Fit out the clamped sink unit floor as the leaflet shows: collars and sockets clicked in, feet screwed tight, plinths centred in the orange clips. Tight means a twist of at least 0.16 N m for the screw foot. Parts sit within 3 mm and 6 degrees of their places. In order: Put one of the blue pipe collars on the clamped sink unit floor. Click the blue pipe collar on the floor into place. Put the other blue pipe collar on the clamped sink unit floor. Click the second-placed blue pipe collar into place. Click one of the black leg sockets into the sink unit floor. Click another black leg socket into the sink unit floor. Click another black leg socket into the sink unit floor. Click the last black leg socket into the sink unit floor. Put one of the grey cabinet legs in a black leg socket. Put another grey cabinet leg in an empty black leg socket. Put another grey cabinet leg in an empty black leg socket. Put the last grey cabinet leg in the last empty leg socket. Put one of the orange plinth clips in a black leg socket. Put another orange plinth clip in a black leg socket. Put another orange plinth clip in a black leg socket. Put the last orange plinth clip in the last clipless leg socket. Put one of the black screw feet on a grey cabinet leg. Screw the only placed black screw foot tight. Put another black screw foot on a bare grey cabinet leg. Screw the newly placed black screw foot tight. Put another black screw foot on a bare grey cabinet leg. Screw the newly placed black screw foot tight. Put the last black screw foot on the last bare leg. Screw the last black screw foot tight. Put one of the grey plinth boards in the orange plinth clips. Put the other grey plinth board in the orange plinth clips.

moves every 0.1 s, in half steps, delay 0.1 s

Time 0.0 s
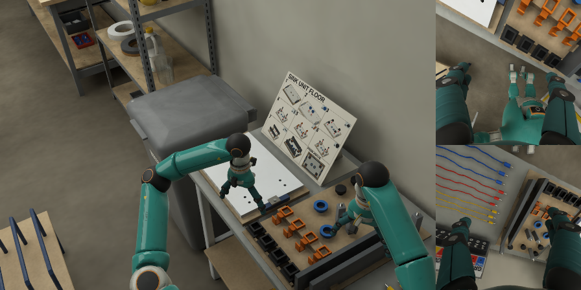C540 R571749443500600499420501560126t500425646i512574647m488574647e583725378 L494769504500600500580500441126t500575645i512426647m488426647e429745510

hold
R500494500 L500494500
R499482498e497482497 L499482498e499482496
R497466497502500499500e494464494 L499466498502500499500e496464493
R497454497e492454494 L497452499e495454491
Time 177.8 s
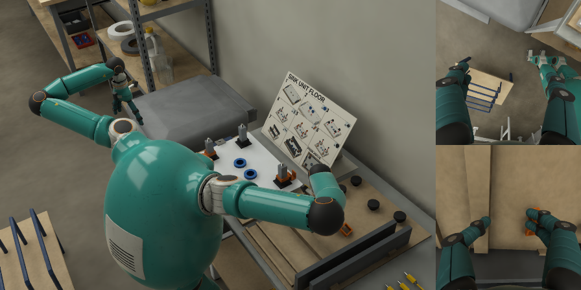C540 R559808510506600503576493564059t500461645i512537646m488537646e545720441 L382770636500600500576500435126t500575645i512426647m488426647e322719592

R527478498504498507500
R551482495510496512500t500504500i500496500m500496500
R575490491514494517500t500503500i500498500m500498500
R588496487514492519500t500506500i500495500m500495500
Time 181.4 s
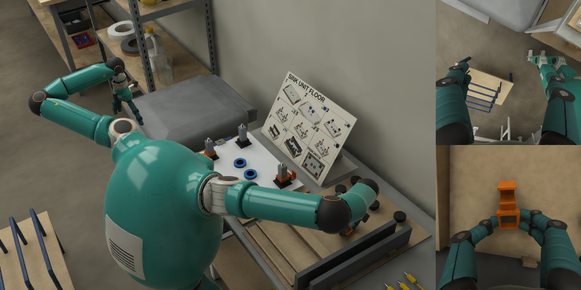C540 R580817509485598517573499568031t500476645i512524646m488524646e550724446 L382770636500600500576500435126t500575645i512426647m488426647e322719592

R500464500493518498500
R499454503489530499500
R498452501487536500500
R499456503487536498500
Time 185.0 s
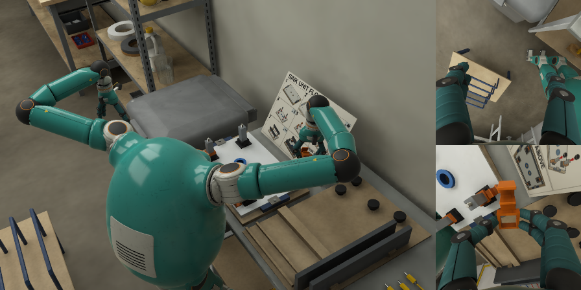C540 R551783570489599500599511495031t500476645i512524646m488524646e567725496 L368770631499600500584500446126t500575645i512426647m488426647e314719580

R419498596489546504500e497506618
R420498598490544501500e486504622
R422496598490544501500e473500622
R422498598490544501500
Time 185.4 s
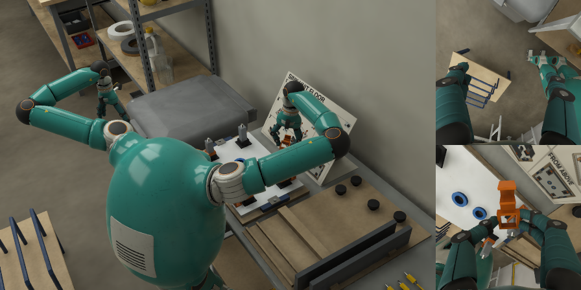C540 R535783588487599496593511466031t500476645i512524646m488524646e566726516 L368770631499600500584500446126t500575645i512426647m488426647e314719580

R422498598490544501500
R421500596489544499500
R421498596489544499500
R422498598489542499500
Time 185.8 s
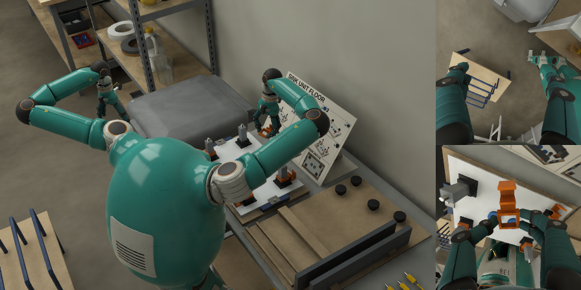C540 R516782612485598491574505433031t500476645i512524646m488524646e552726548 L368770631499600500584501446126t500575645i512426647m488426647e314719581

R423498595489542497500
R431498582491536497500
R444500568493530498500
R465510542496520499500
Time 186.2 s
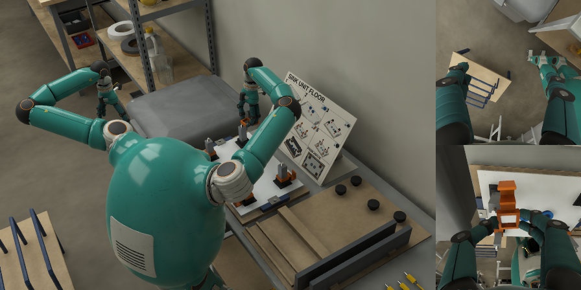C540 R501782630483598487553498415031t500476645i512524646m488524646e532727566 L368770631499600500584500446126t500575645i512426647m488426647e314719581

R484516522498510501500
R497514509
R501510502502500499500
hold
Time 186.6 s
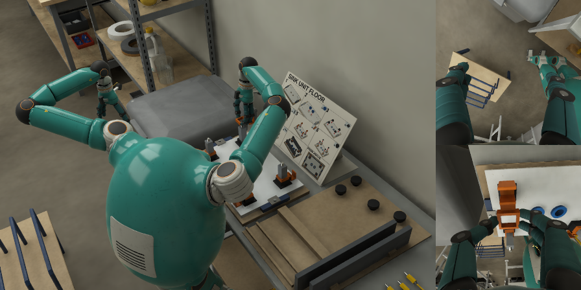C540 R498784633483598487549497413031t500476645i512524646m488524646e528729569 L368770631499600500584500446126t500575645i512426647m488426647e314719581

R500502500
R500502500
hold
hold
